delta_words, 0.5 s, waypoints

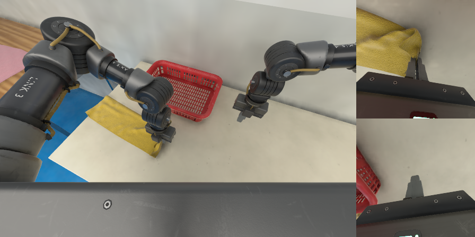R 277 510 317, 0 100 0, 90 0 -44, 0. L -69 567 240, 0 100 0, 91 0 -42, 4. Base. Head 0 58. Camera 1397, 0 85 53, 100 0 0

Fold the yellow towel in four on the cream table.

R right 10 up 3 away 1 ccw 1 L right 59 near 27 tipaway 0 close 4 B500500500
